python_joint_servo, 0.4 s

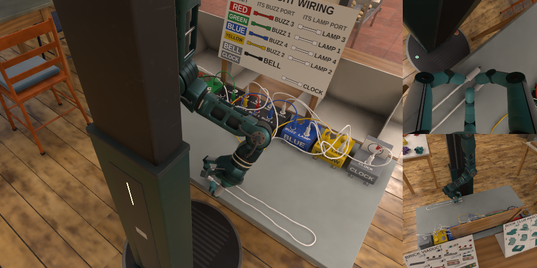R joints 79 -12 84 -30 -91 -112, 63 -98 17, 3 55 -83, 88 38 28, 23, tips 0 -20 137, 17 10 137, -17 10 137. Torso joints 808. Base. Camera -417 -411 781, 57 43 -70, 60 -80 1
arm.servo_j([1.382, -0.209, 1.474, -0.523, -1.591, -1.963])
arm.gripper.move(0.023)
arm.move_thumb(0.000, -0.020, 0.137)
arm.move_index(0.017, 0.010, 0.137)
arm.move_middle(-0.017, 0.010, 0.137)
torso.move(0.808)
base.move(0.000, 0.000, 0.000)

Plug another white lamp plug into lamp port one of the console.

arm.servo_j([1.375, -0.209, 1.426, -0.524, -1.548, -1.940])
arm.move_thumb(0.000, -0.019, 0.137)
arm.move_index(0.017, 0.010, 0.136)
